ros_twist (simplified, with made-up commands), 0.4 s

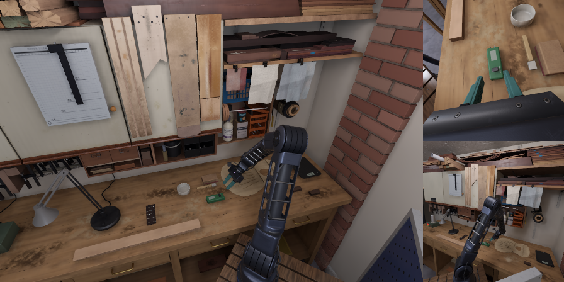R 488 -438 112, 42 48 -77, 76 -65 0, 44. Camera 61 489 1138, 41 -72 -56, -87 -49 -1

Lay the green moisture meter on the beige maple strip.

twist: {linear: {x: 0.023, y: 0.021, z: -0.036}, angular: {x: 0.00, y: 0.00, z: -0.02}}
gripper: {position: 0.077}
